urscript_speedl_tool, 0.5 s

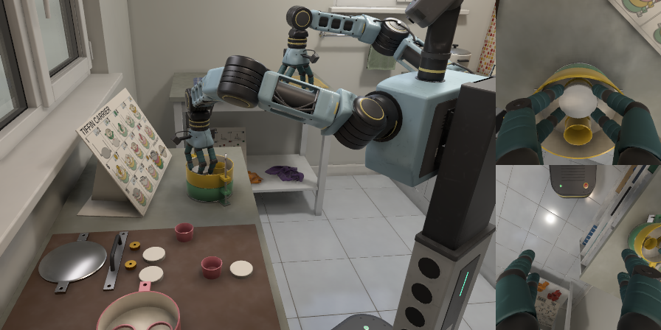R 159 335 1256, 0 100 0, -79 0 -61, 112, tips 19 -66 131, 19 66 131, -19 66 131, -19 -66 131. L -133 544 1080, 0 100 0, -58 0 82, 35, tips 19 25 130, 19 -26 131, -19 -26 130, -19 25 131. Base. Camera 636, 1 44 90, 100 -2 0

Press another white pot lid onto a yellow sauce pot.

speedl(in_tool([0.000, 0.000, 0.000, 0.00, 0.00, 0.00]), a=5) # right
rq_move(0) # right
set_thumb([0.000, 0.000, 0.000]) # right
set_index([0.000, 0.000, 0.000]) # right
set_middle([0.000, 0.000, 0.000]) # right
set_ring([0.000, 0.000, 0.000]) # right
speedl(in_tool([0.004, -0.003, -0.147, 0.00, 0.00, 0.00]), a=5) # left
rq_move(134) # left
set_thumb([-0.001, 0.032, 0.005]) # left
set_index([0.000, -0.039, 0.004]) # left
set_middle([0.000, -0.039, 0.005]) # left
set_ring([0.000, 0.042, 0.005]) # left
set_base([0.000, 0.000, 0.000])
